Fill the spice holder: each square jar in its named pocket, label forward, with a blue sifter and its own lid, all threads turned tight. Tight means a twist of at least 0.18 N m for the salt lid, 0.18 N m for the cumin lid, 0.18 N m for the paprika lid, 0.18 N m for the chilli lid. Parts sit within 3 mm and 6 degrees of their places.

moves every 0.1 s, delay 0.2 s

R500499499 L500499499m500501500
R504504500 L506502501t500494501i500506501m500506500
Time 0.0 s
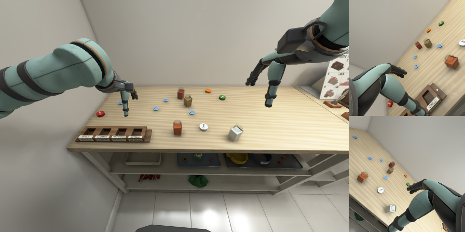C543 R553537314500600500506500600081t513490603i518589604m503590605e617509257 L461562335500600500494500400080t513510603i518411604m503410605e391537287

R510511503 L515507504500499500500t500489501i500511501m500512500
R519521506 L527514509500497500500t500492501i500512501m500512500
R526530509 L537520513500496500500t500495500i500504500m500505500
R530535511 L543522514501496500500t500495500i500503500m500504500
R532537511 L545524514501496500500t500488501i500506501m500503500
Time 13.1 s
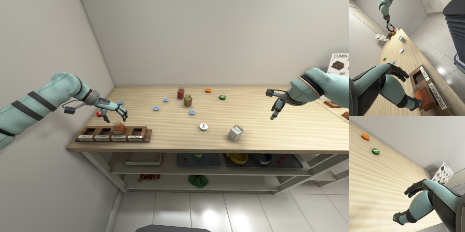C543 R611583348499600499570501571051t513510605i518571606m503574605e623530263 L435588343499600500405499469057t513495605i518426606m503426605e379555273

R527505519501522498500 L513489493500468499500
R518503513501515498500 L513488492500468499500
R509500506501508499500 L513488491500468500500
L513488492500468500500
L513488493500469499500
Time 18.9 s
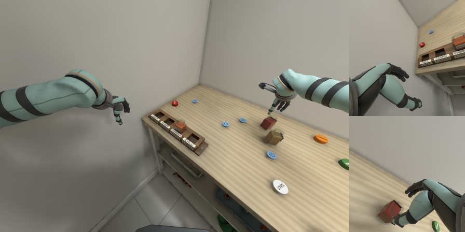C543 R625591360500600500593500538060t513503605i518575606m503576605e614535276 L449577336500600500493500400057t513495605i518426606m503426605e382541277

R501508497
R500504499
hold
hold
hold
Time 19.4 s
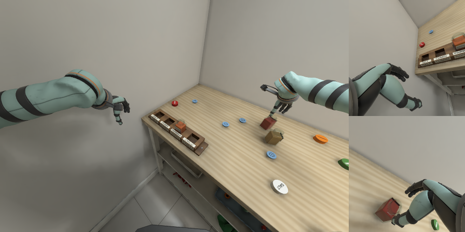C543 R626594359500600500593500537060t513503605i518575606m503576605e615536275 L449577336500600500493500400057t513495605i518426606m503426605e382541277

hold
R499508500
R499518500
R499523500
R500524499t500502500i500498500m500497500
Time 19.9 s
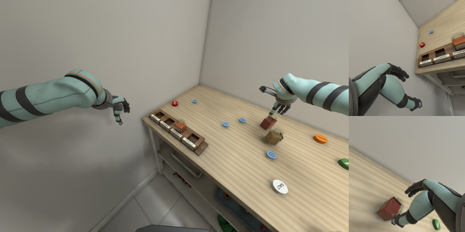C543 R626598359500600500593500537060t513503605i518575606m503576605e615539277 L449577336500600500493500400057t513495605i518426606m503426605e382541277

R500519498t500504500i500496500m500495500
R499513498m500495500
R499506498t500504500i500496500m500495500
Rt500504500i500496500m500495500
Rt500504500i500496500m500495500
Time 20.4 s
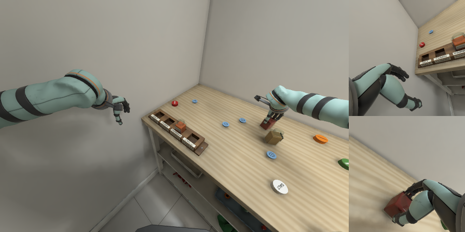C543 R625608359500600500593500537052t513507605i518571606m503571605e614543278 L449577336500600500493500400057t513495605i518426606m503426605e382541277

Rt500504500i500496500m500495500
Rt500504500i500495500m500495500
Rt500504500i500495500m500501500
Rt500499500i500495500m500501500
Rt500506499i500496499m500497499
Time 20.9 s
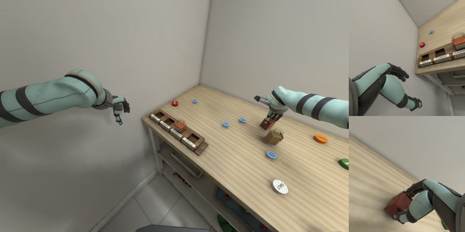C543 R625608359500600500593500537042t513511605i518565606m503565606e614543277 L449577336500600500493500400057t513495605i518426606m503426605e382541277

Rt501519496i500488497m500492498
R500499499t503532491i499481495m500488497
R498498499500501500500t503534490i499479494m500488497 L498499499
R490496497500508500500i499478494m500487497 L489499498
R480495494500515500500 L480499498
R468493491500523500500t503534489 L476499498
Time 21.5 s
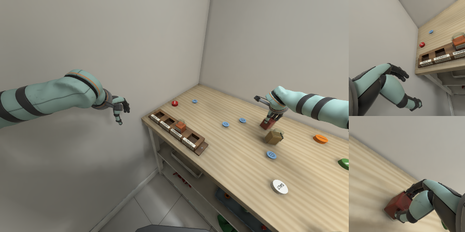C543 R625608359500600500594500535038t513513604i517564605m503564605e613543279 L448578336500600500493500400057t513495605i518426606m503426605e380541275

R460490489500529500500 L478499498
R457490489500532500500 L487499498500499500500
R456491489499533500500 L496499499
R456491488499534500500
R456491488499534500500
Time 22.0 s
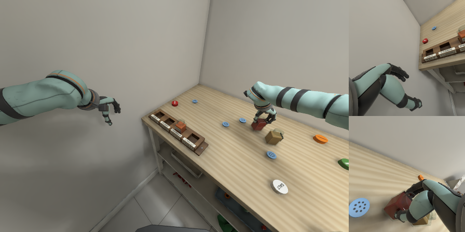C543 R606604354500600501599500485038t513513604i517563605m503564605e601540289 L439578335500600500494500400057t513495605i518426606m503426605e377539268

R455491488499534500500
R456491488500533500500 L500498498
R456491488500533500500
R456491487500533501500
R458491487500534501500e477501507
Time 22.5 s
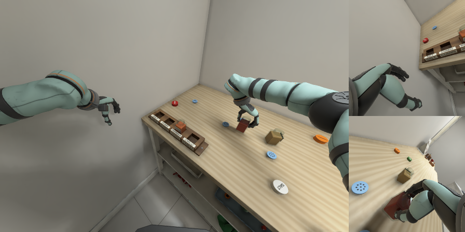C543 R581600348501600501570500429038t513513604i517563605m503564605e584539296 L439578335500600500494500400057t513495605i518426606m503426605e377539268

R459492487499534501500e481501504
R460491485500533501500e492504504
R461492484500533501500
R462492485500534501500
R461492485499534501500t502534489
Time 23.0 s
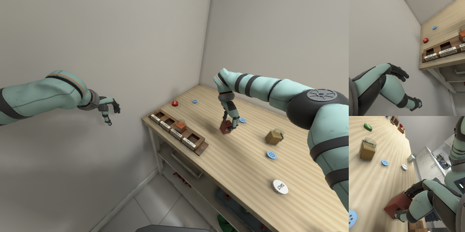C543 R558596341501600501514501401038t513513604i517563605m503564605e580541298 L439578335500600500494500400057t513495605i518426606m503426605e377539268

R458492487499533501500
R455492489500533501500
R453492490500533501500
R456495492500531502500
R471505495500521502500
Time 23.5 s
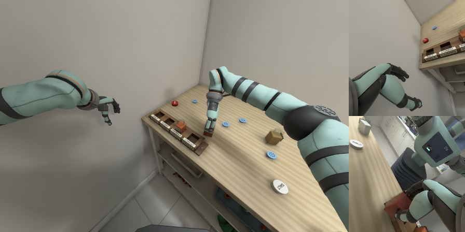C543 R534593335501600501453501412038t513513604i517563605m503564605e582556297 L439578335500600500494500400057t513495605i518426606m503426605e377539268

R488514497500510501500
R497511498
R499504498
hold
R500499498500500501500
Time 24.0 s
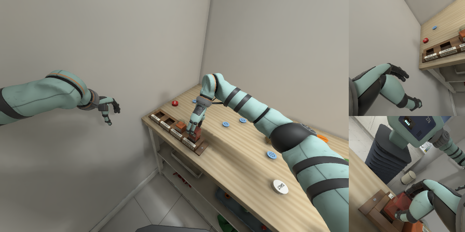C543 R523597334501600500431501427038t513513604i517563605m503564605e581564296 L439578335500600500494500400057t513495605i518426606m503426605e377539268

R501498499
hold
hold
hold
hold
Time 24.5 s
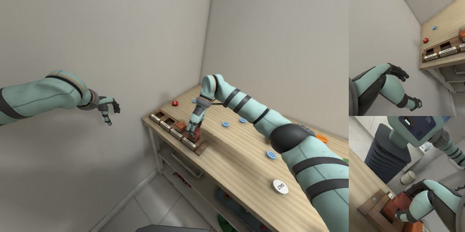C543 R523597333500600500431500427038t513513604i517563605m503564605e581565296 L439578335500600500494500400057t513495605i518426606m503426605e377539268

hold
R501498498
hold
Rt501534489m501487496
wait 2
R501499499
R501501499501499501500
R500502499501499502500
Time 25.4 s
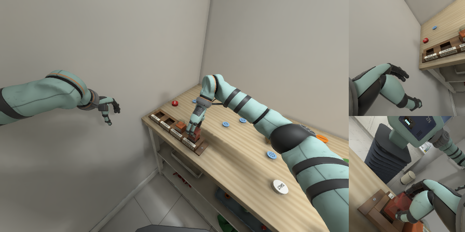C543 R523597334500600500431500427038t511513604i517563605m503564605e581565296 L439578335500600500494500400057t513495605i518426606m503426605e377539268

R501502499
R501503499
R501503499
R501503499
R501503499t504534489
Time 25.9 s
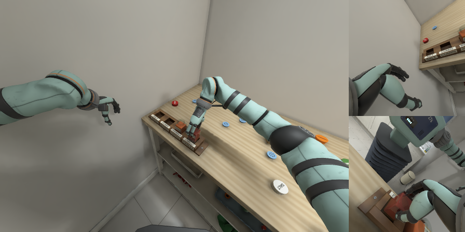C543 R523600334498600501432499427038t511513604i517563605m503564605e581566296 L439578335500600500494500400057t513495605i518426606m503426605e377539268

R501503498
R501503498
R501503499
R500503499
R500503498
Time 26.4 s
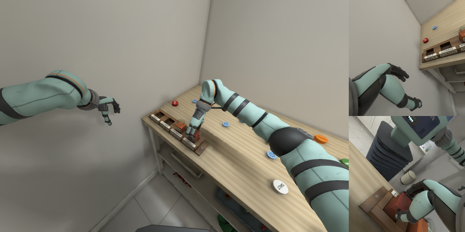C543 R523603334498600501432499427038t511513604i517563605m503564605e581568296 L439578335500600500494500400057t513495605i518426606m503426605e377539268

R501503498
R501503499
R501503499e496505500
R501502498
hold
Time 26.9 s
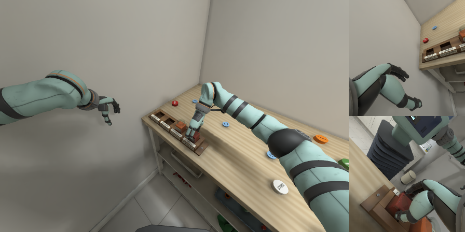C543 R523605334498600501432499427038t511513604i517563605m503564605e580570295 L439578335500600500494500400057t513495605i518426606m503426605e377539268

hold
R501498499
hold
Rt505534489
hold
R501499498t504530492i500482496m500488497
R501500498t501513498i500492499m500495499
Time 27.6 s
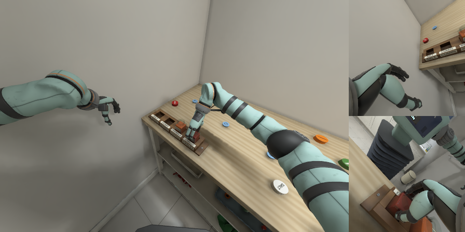C543 R523605334498600501432499427038t512513604i517563605m503564605e580570295 L439578335500600500494500400057t513495605i518426606m503426605e377539268

Rt499500500i500501500m500501500
R501500499t499499500
Rt499499500i500502500m500502500
Rt500498500i500502500m500502500
Rt500496500i500504500m500504500
Rt500491500i500510500m500509500
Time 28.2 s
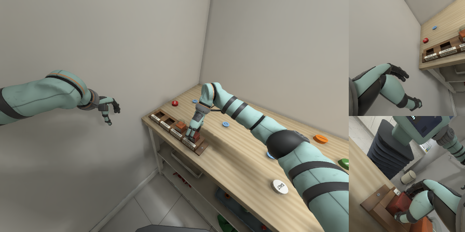C543 R523605334498600501432499427043t512510605i517566605m503566606e580570295 L439578336500600500494500400057t513495605i518426606m503426605e377539268

Rt501494500i500508500
Ri500504500m500505500
Rt501500500
hold
R501497498
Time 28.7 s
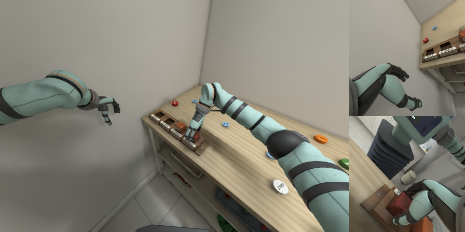C543 R523606334498600501432499427058t513504605i517574605m503574606e580570295 L439578335500600500494500400057t513495605i518426606m503426605e377539268

R501486498
R501473499
R504460499500496500500
R510451500500491500500t500501500i500498500m500498500
R520463502500482499500t500502500i500499500m500499500
R530483503501472499500t500512500i500492500m501496499
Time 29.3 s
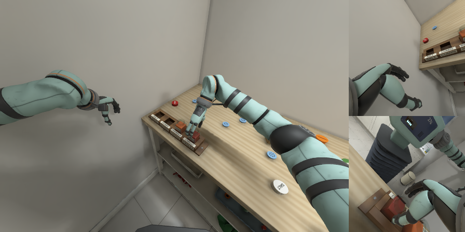C543 R524592334498600501436500424058t513504605i517574605m503574606e581559297 L439578335500600500494500400057t513495605i518426606m503426605e377539268

R534496504500468500500t500503500i500498500m500498500
R534503503500467500500t500510499i500493499m500495499
R531505503501467499500t500497500i500502500m500499500
R526506502501466499500
R521507504501466499500m500502500
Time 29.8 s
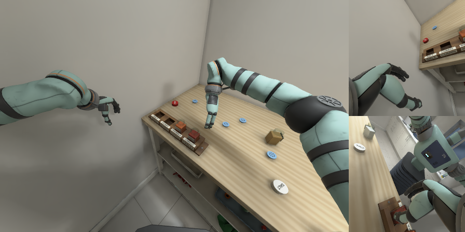C543 R540587336498600501485500401044t513512604i517567605m503570605e579540298 L439578335500600500494500400057t513495605i518426606m503426605e377539268

R517507508501466498500
R513506512500466498500
R509506515500466499500
R508507517501466499500
R509507518501466499500
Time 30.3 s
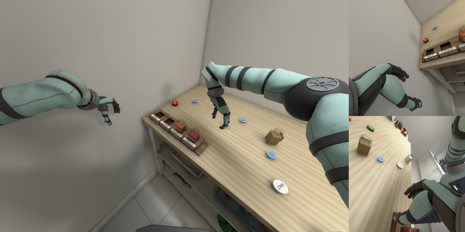C543 R549590342498600500547501412050t513508605i517571605m503571605e569532299 L439578335500600500494500400057t513495605i518426606m503426605e377539268

R512507517501466499500
R515507516501466499500
R517507516501466500500
R518507514501466500500
R519507512501466500500
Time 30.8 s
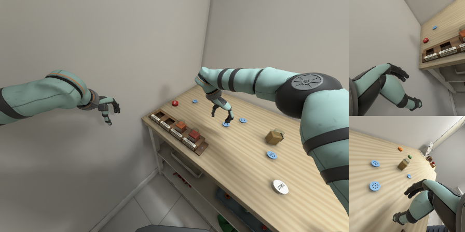C543 R556594352499600499591500458051t513508605i517571605m503571605e569531299 L439578335500600500494500400057t513495605i518426606m503426605e377539268

R520507511501466500500
R521507510501466500500
R521506510501466500500
R520507510501467500500e531506490
R519509509501469500500e530510490
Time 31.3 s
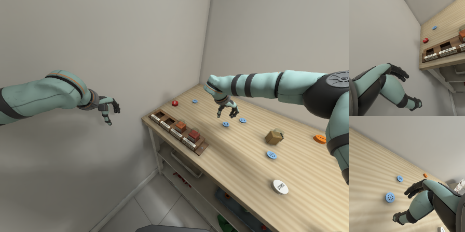C543 R566599359500600499597500523051t513508605i517571605m503571605e585529295 L439578335500600500494500400057t513495605i518426606m503426605e377539268

R514514506501478500500
R507519503500490500500
R502514501500496500500
R500506499
hold
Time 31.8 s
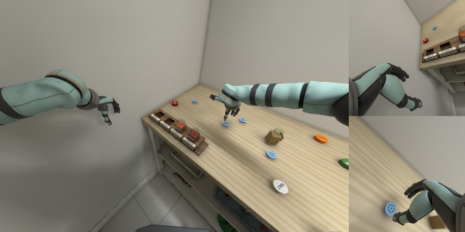C543 R573606364500600499581500559051t513508605i517571605m503571605e593534292 L439577335500600500494500400057t513495605i518426606m503426605e376539268

R501499498
hold
hold
hold
R500499499
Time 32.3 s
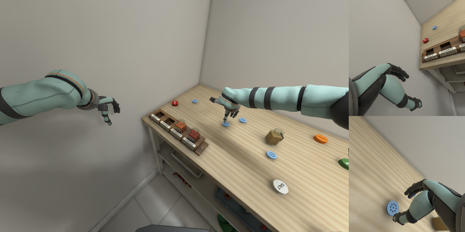C543 R573608363500600500580500559051t513508605i517571605m503571605e594534292 L439578335500600500494500400057t513495605i518426606m503426605e377539268

hold
R500499499
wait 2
R499510499
R499522500t500502500i500497500m500497501
R500522500t500505500i500495500m500495501
R500517499m500495500
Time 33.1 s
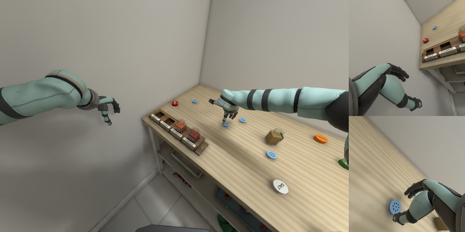C543 R572613364500600500580500559050t513508605i517570605m503571605e593538293 L439578335500600500494500400057t513495605i518426606m503426605e377539268

R500509498i500495500m500495500
Rt500504500i500495500m500494500
Rt500504500i500495500m500495500
R501498499t500504500i500495500m500495500
Rt500505500i500495500m500494500
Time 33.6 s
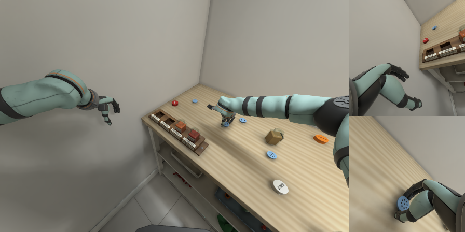C543 R572618364500600500580500559036t513514605i517562605m503563606e592541294 L439577335500600500494500400057t513495605i518426606m503426605e377539268

Rt500500499i500499500
Rt500504499i500498499m500499499
Rt500510498i500495499m500498499
R500496499t501516497i500492498m500497498
R500485499
R497473497500499500500i500491498m501495498
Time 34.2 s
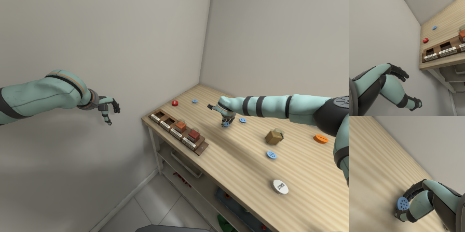C543 R572618364500600500580500559031t513516604i517560605m503560605e592541294 L439578335500600500494500400057t513495605i518426606m503426605e377539268

R483467488500497500500
R468465480500494500500t501514497i499490498m501494498
R459468475500492500500t501515497i499490498
R454472472499491500500
R453474471499490501500m500494499
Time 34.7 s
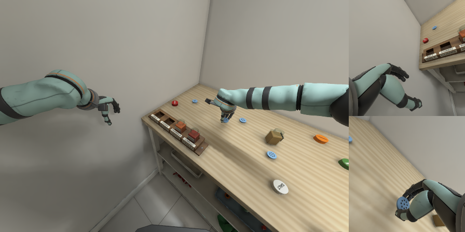C543 R562603358500600501576499565030t513517604i518559605m504560605e591528291 L439577335500600500494500400057t513495605i518426606m503426605e377539268

R453474471499490501500
R453474471499491500500
R453476472499491500500e480486502
R455485473499491500500
R461497475500492500500
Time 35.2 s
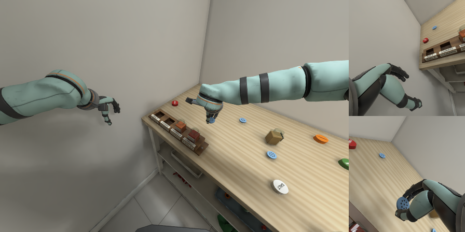C543 R536589343500600501563499578030t513517604i518559605m504560605e582517291 L439578335500600500494500400057t513495605i518426606m503426605e377539268

R476509484500495501500
R493517494
R500513499
R501505499
hold
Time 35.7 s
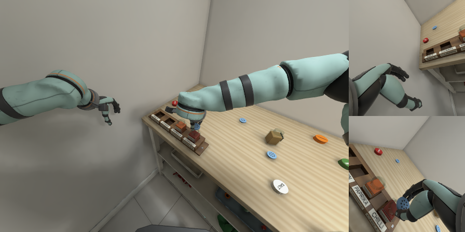C543 R523592335500600500555500583030t513517604i518559605m504560605e576519294 L439578336500600500494500400057t513495605i518426606m503426605e377539268

hold
hold
hold
hold
hold
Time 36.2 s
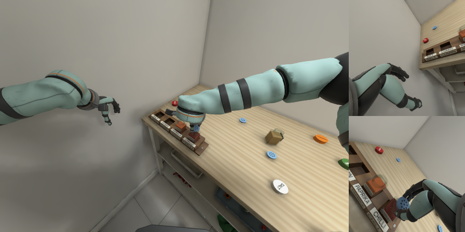C543 R522593334500600500555500583030t513517604i518559605m504560605e575519294 L439578336500600500494500400057t513495605i518426606m503426605e377539268

hold
R502498499
hold
hold
R501499499
R501501499
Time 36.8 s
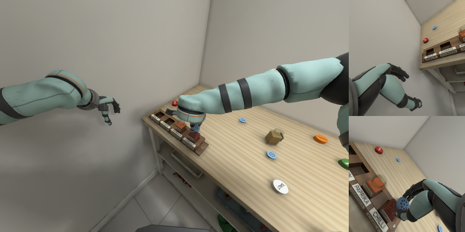C543 R523593335500600500555500583030t513517604i518559605m504560605e576519294 L439578336500600500494500400057t513495605i518426606m503426605e377539268

R501502500
R501502500
R501502499
R501502499
R501502499
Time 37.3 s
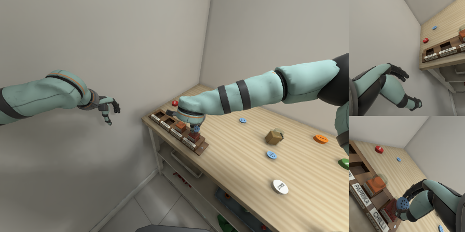C543 R523594335500600500555500583030t513517604i518559605m504560605e575520294 L439578336500600500494500400057t513495605i518426606m503426605e377539268

R501502499
R501502499
hold
hold
hold
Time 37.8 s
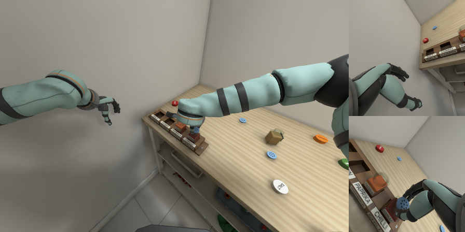C543 R523596335500600500555500583030t513517604i518559605m504560605e575521295 L439578336500600500494500400057t513495605i518426606m503426605e377539268

Rt501508499i500495499m500497499
Rt499500500i500499500m500499500
Rt500499500i500501500m500501500
Rt500499500i500502500m500502500
Rt500499500i500503500m500503500
Rt500498500i500503500m500503500
Rt500492500i500509500m500508500
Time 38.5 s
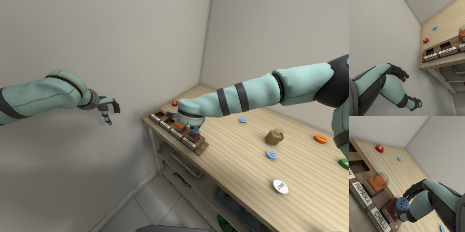C543 R523596335500600500555500583035t513514605i518561606m503562606e575521295 L439578336500600500494500400057t513495605i518426606m503426605e377539268

Rt500494500
Rt500497500
hold
hold
R501498499
R501491499
